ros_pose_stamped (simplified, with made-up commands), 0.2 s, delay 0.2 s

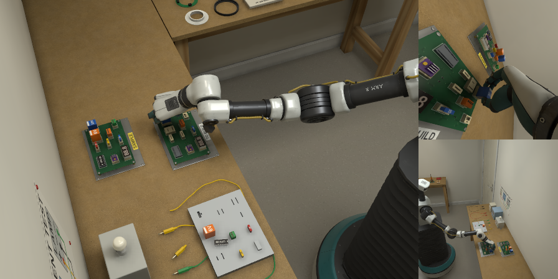R 572 -673 51, -11 -52 -85, 97 -22 1, 22, tips 13 27 124, 23 64 126, 5 65 125, -10 43 56, -22 42 51. Base. Camera 953 172 1140, -33 -51 -80, -84 55 -1
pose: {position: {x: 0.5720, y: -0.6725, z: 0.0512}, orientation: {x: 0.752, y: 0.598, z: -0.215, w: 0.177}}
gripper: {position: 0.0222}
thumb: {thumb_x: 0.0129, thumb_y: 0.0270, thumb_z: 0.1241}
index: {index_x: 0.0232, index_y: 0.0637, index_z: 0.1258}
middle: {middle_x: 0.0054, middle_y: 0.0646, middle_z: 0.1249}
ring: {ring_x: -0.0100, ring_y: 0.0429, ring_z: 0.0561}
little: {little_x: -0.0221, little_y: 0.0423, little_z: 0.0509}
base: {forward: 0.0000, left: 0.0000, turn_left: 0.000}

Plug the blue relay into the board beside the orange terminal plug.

pose: {position: {x: 0.5707, y: -0.6725, z: 0.0528}, orientation: {x: 0.751, y: 0.599, z: -0.216, w: 0.175}}
gripper: {position: 0.0364}
thumb: {thumb_x: 0.0132, thumb_y: 0.0187, thumb_z: 0.1239}
index: {index_x: 0.0231, index_y: 0.0726, index_z: 0.1255}
middle: {middle_x: 0.0043, middle_y: 0.0734, middle_z: 0.1246}
ring: {ring_x: -0.0100, ring_y: 0.0425, ring_z: 0.0571}
little: {little_x: -0.0214, little_y: 0.0413, little_z: 0.0523}
base: {forward: 0.0000, left: -0.0001, turn_left: 0.000}
